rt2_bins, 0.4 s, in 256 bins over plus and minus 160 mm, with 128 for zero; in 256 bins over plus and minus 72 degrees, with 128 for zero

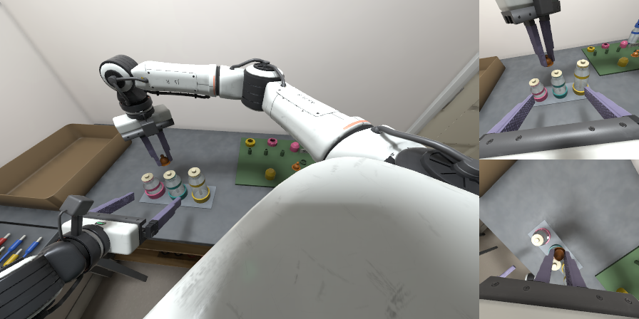R 560 -160 155, -1 0 -100, -17 -99 0, 25. L 458 -65 133, 48 -66 -57, -81 -59 0, 128. Base. Head -47 45. Camera 125 -59 528, 48 -51 -71, -73 -68 0

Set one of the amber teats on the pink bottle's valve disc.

0 148 174 121 128 127 131 210 128 128 128 128 128 128 0 128 128 128 128 128
